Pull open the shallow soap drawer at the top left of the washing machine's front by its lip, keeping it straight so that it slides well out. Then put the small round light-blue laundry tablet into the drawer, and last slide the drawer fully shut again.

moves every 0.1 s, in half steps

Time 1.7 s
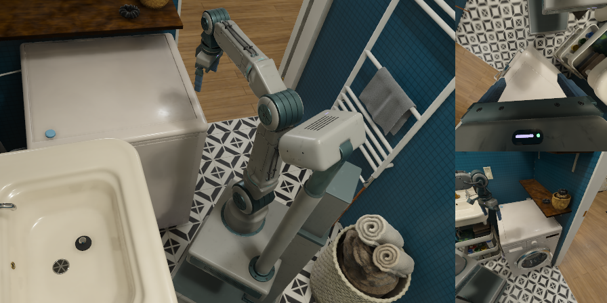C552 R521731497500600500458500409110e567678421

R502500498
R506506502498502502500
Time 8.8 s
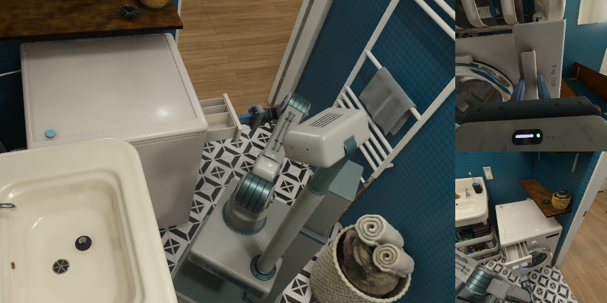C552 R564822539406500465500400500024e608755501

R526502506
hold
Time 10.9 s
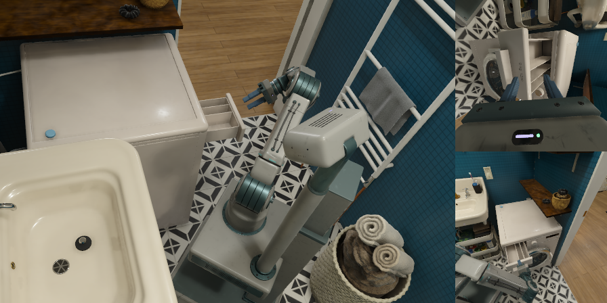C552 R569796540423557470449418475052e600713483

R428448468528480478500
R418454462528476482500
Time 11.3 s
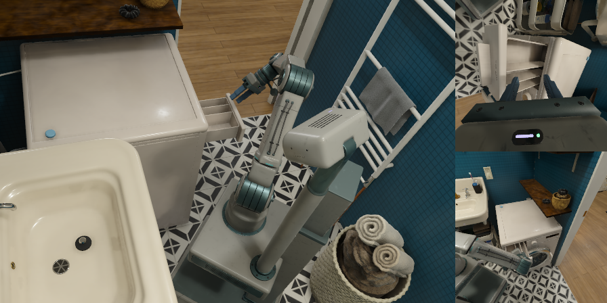C552 R554786533437572472444432452052e587698472

R404460458528474486500
R400464456528476486500
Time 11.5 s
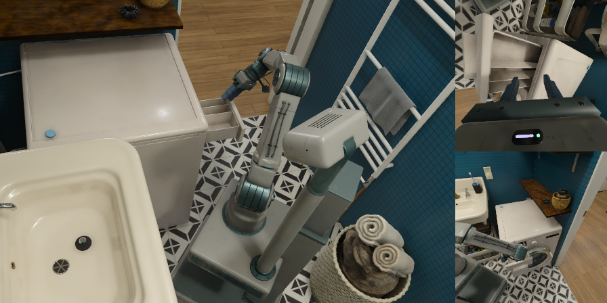C552 R544782529443578474446440440052e581693466

R396468454526476488500
R396474454522478490500
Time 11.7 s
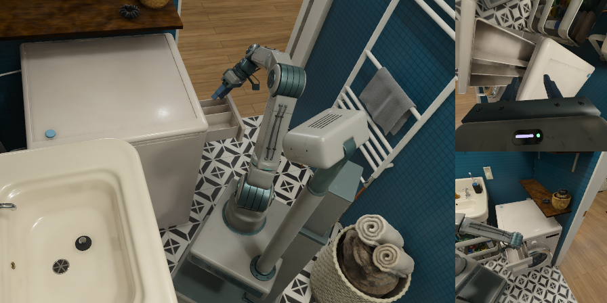C552 R537779526448582476448447433052e576689460

R394480454520480490500
R392486454518484492503
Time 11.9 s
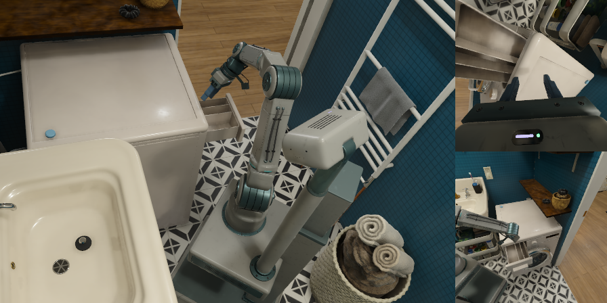C552 R523776520453586479453456424052e571686455

R390492454516486492500
R390496452512488494500
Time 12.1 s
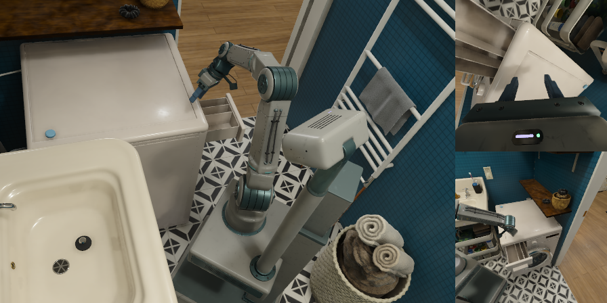C552 R512775516457588482455462419055e567685452

R390500452510490496500
R390504452510492496500
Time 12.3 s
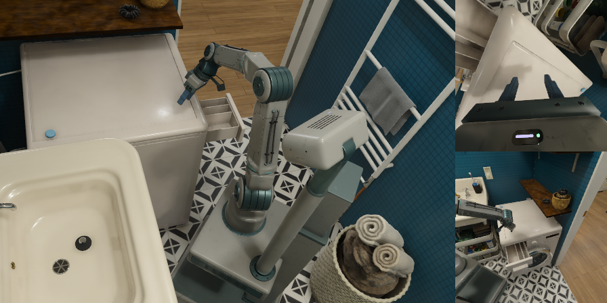C552 R501775511459590483458465416055e564685450

R390504452510492496500
R392504454510492496500
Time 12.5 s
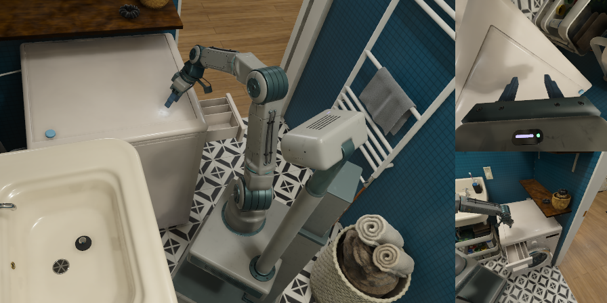C552 R490776506461591485460469414055e560685450

R394502454510492496500
R396502454510490496503
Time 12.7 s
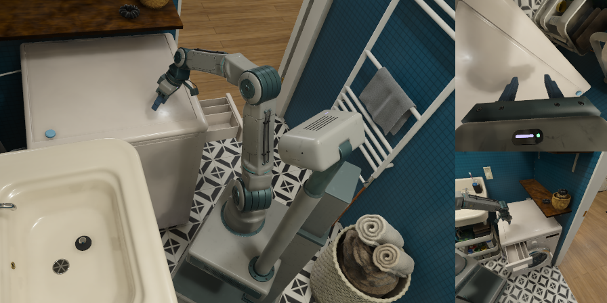C552 R479776502463592487462473412055e556685450

R396502454510490496500
R392504452510492496500
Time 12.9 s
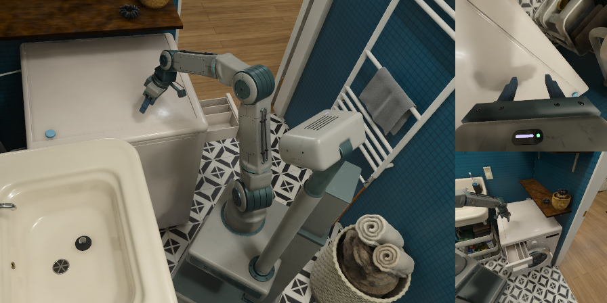C552 R468776497465593489465476410058e551687451

R390504452510492496500
R390504452510492496500
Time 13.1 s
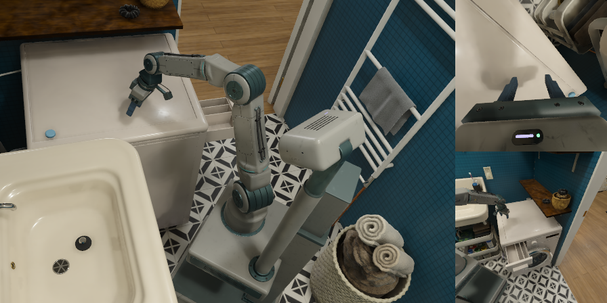C552 R457777493467594491467480408058e545689452

R392502452510490496500
R392502452510490496500
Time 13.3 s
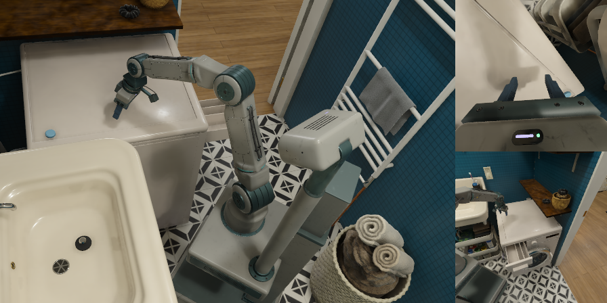C552 R446777488469595493469483406058e538691452

R392502452510492496500
R390504452510492496503
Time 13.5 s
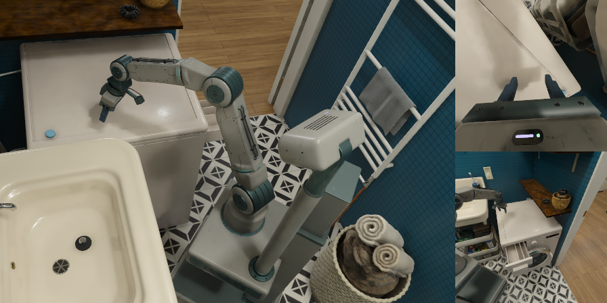C552 R438777485470595495472486405058e530695452

R390504452510492496500
R392504452510490496500
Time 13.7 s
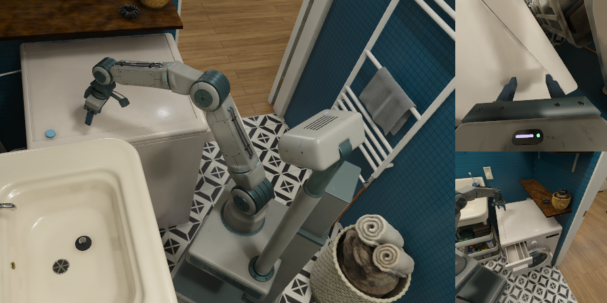C552 R423777479473596498475491404061e521699451

R392504452510490496500
R398504454510492496500
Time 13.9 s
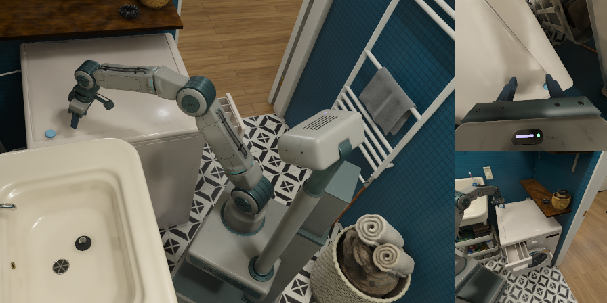C552 R412778474474597500478494403061e512706449

R406504458510492498500
R426502466508494498500
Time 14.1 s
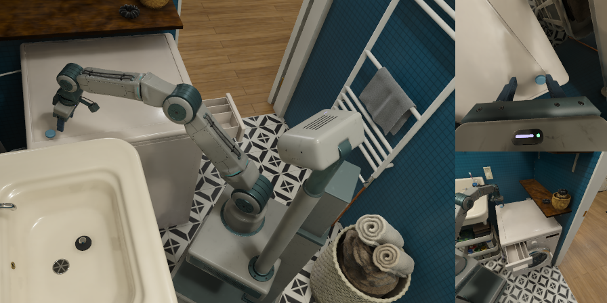C552 R405778471476597502480497402061e503713447

R450502476
R472500486502498500500
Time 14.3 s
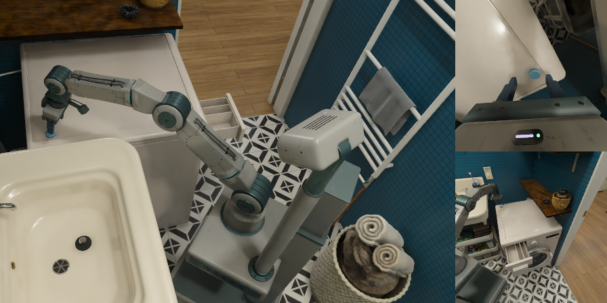C552 R396778467477597504482499402061e497719445

R490500494
hold
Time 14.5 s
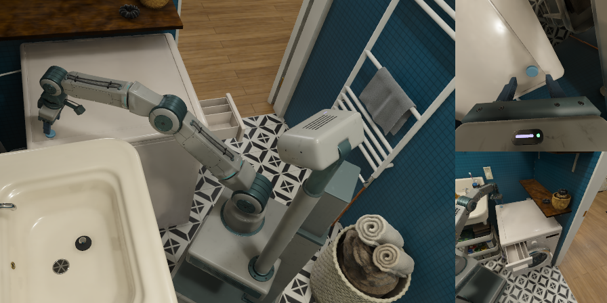C552 R395778467477597504482500402061e496721444

hold
hold
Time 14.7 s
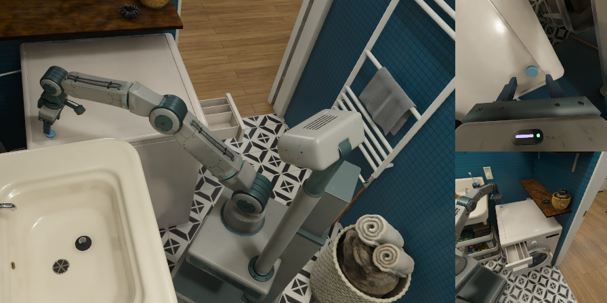C552 R395778467477597504482500402061e496721444

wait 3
R504502498
hold
hold
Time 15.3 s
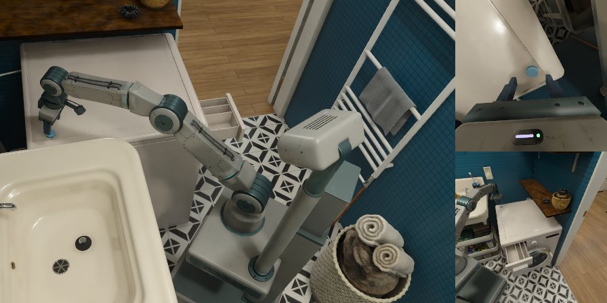C552 R395778467476597504482500402061e496721444

R504500500
hold
R502502498
R498518496
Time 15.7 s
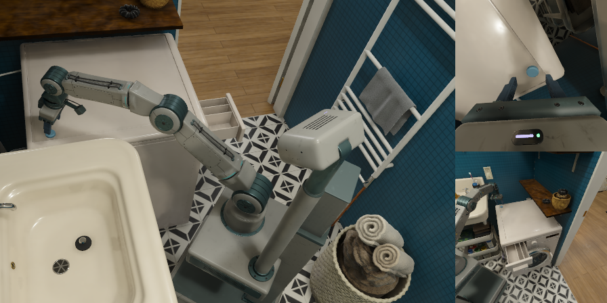C552 R395778467476597504482500402061e496721445

R492536494500500500497
R490546496
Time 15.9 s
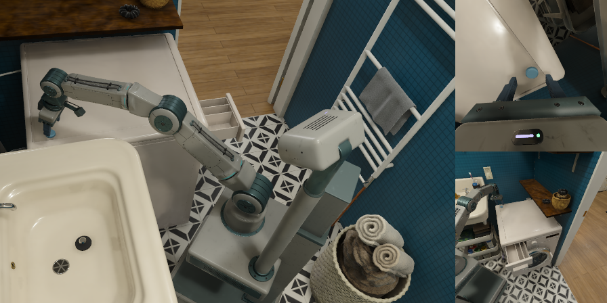C552 R394781466477597504482500402058e495722445

R490544498502500500496
R494540500
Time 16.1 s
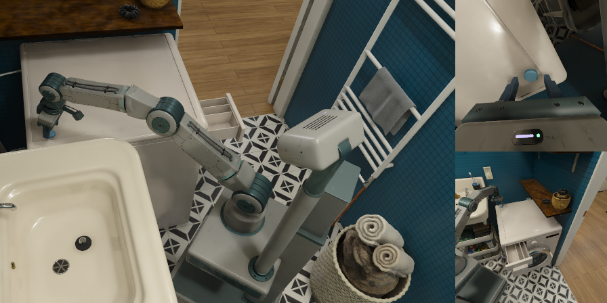C552 R393785466477597504482500402054e494724445

R496534500
R498520500
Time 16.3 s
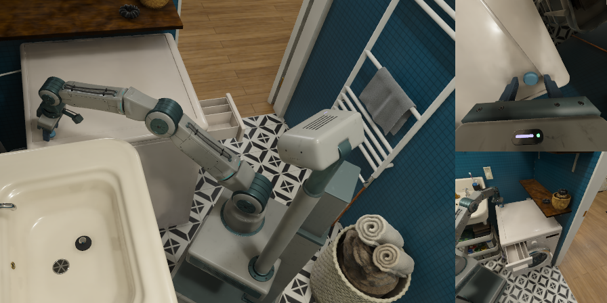C552 R392789466477597504483500402054e493726445

R500508500
hold
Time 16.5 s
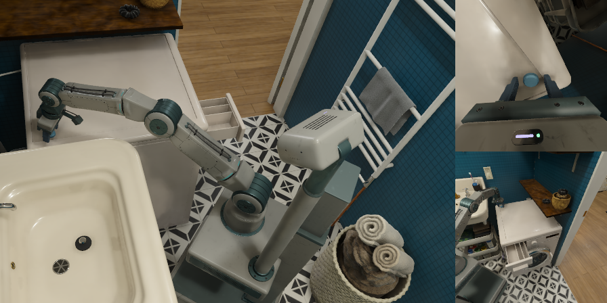C552 R392791466477597504482500402054e492726445

R504500498500500502476
hold
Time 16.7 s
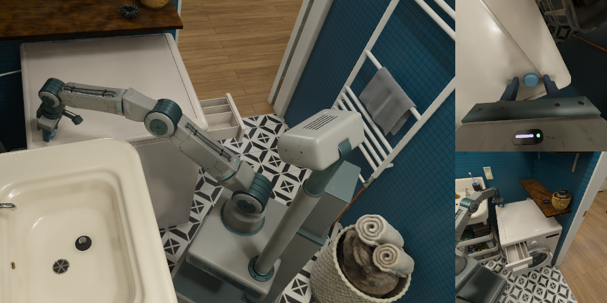C552 R392790466476597504482500402037e493726445

hold
hold
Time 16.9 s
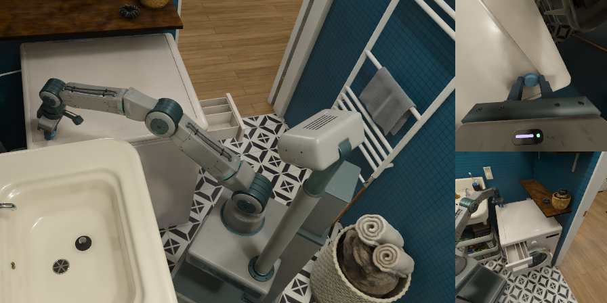C552 R392790466476597504482500402033e493725445

R502502500
hold
